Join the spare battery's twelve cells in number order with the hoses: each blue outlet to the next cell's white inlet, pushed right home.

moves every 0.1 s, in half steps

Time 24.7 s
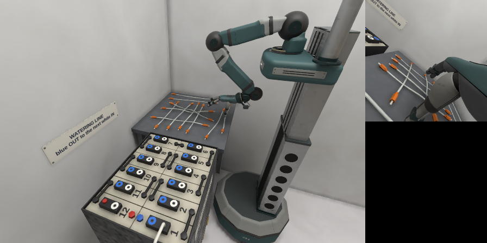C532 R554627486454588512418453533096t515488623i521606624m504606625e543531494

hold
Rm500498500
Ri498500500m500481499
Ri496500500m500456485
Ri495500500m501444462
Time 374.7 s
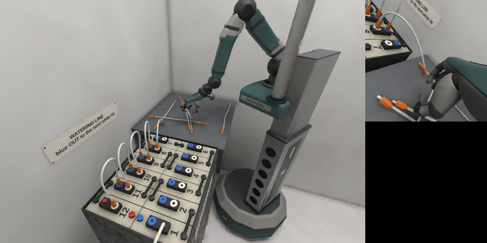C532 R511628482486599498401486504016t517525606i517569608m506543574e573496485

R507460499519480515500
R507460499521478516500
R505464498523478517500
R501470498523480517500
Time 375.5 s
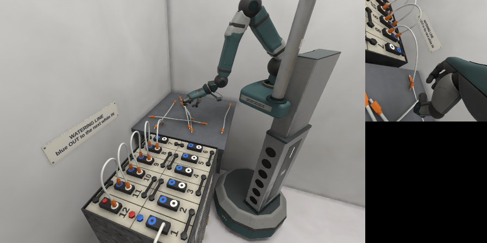C532 R510619482461589522410469469016t517525606i517569608m506543574e575494484

R491542495525482516500
R491538495524484515500
R493534496521486516500
R492528498518490512500
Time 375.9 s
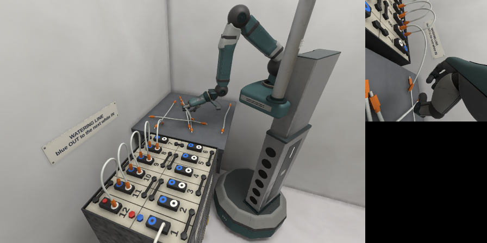C532 R507627482448580531419466453016t517525606i517569608m506543574e564505483

R494520499513492509500
R496510498508496507500
hold
R500500500
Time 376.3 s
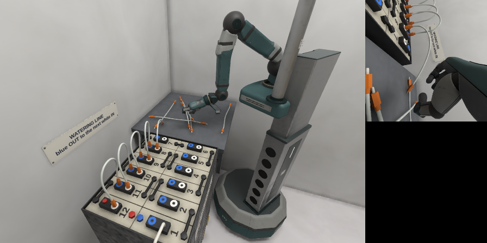C532 R506630482443575534422465448016t517525606i517569608m506543574e561510482

hold
R503498499499500497500
R507486495495502493500
R516470488491502488500
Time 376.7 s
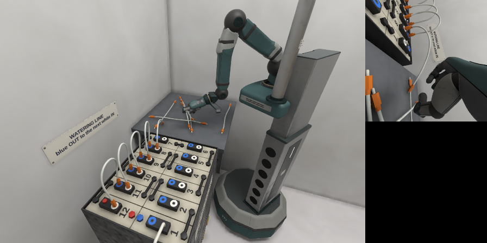C532 R507628481446578533421467449016t517525606i517569608m506543574e562508482

R522456485485504481500
R524450481482506474500
R520444479480510471500
R516442479480510469500
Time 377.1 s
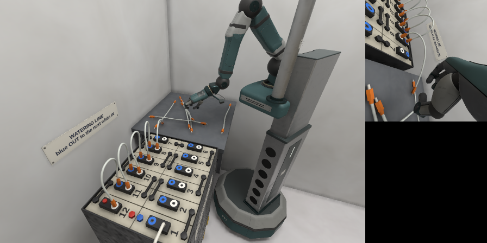C532 R512618477463589525413476457016t517525606i517568608m506543574e576493481

R511440479483512468500
R505440478483512468500
R499438477483514468500
R494438478485516469500
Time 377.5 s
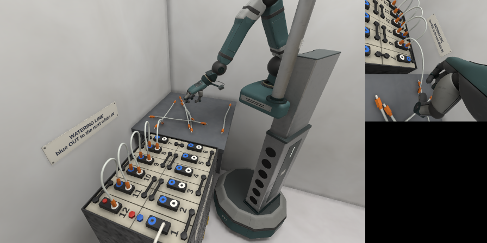C532 R514606472485598516406491468016t517525606i517568608m506543574e593483481

R490440481487516470500
R485442481488516468500
R482442479489518469500
R479442480489520469500
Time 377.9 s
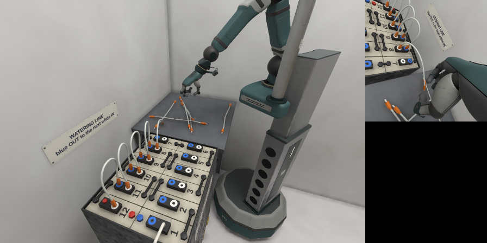C532 R511594468508599508403509479016t517525606i517568608m506543574e600480481

R479442480491520470500
R478444481492520468500
R478446481494520469500
R480446482496520470500
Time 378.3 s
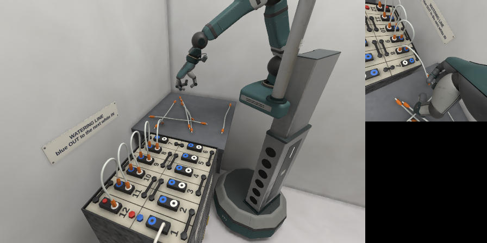C532 R508582464529596500405529493016t517525606i517568608m506543574e597481480

R483446482496520473500
R487450482498520474500
R492458485498516478500
R496466486500510484500
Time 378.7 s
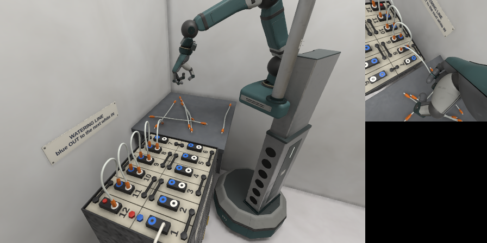C532 R506572460544589494411545504016t517525606i517568608m506543574e592483479

R499480493
R501492498499502497500
hold
R500500500
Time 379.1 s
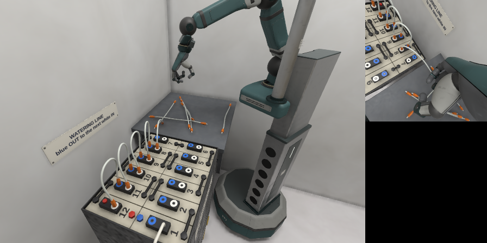C532 R506570459546588493412547505016t517525606i517568608m506543574e591484479

R499504502
R493520510500504504500
R483538518499508511500
R475560530497512519500
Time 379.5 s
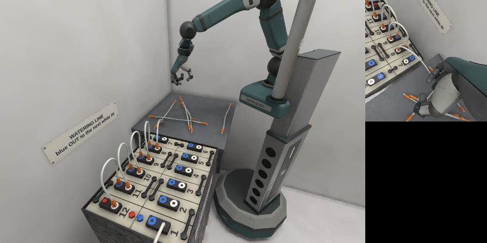C532 R503576462542590490410543508016t517525606i517568608m506543574e590484479

R469578540496516525500
R468588546494518528500
R467588548495518529500
R466588550495518529500
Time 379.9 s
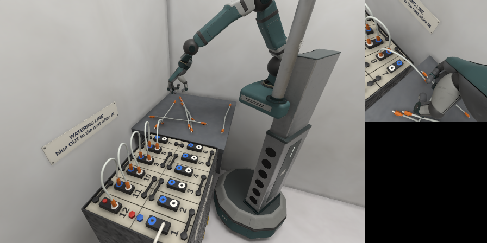C532 R496593470523596483405525518016t517525606i517568608m506543574e586486482

R466588550495518529500
R466590550494518531500
R466590550494518531500
R466590550494516531500
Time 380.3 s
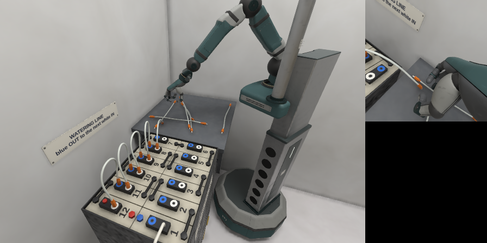C532 R488611479500598478405507530016t517525606i517568608m506543574e577493485

R466592550497516530500
R465592547497514530500
R465592547496514532500
R464592544496514532500
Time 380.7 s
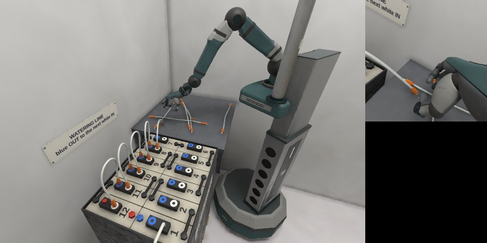C532 R480630488478595477409488539016t517525606i517568608m506543574e564506489

R464592542495514529500
R467584532496510528500
R471570523498508524500
R479550514498504517500
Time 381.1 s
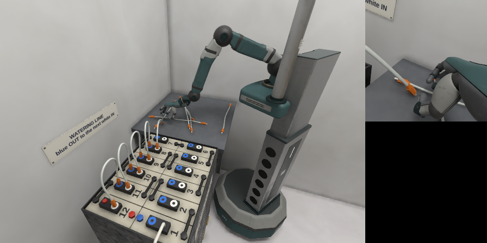C532 R472646494460589477415474546016t517525606i517568608m506543574e553524493

R485534503499502511500
R491518500
hold
hold
hold
